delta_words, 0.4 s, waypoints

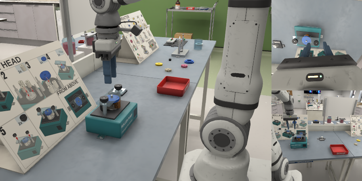R -80 279 762, 1 100 1, -19 1 -98, 43. Camera 484, 0 39 92, 100 1 0

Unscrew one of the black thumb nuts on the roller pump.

R left 23 down 48 away 9 cw 2
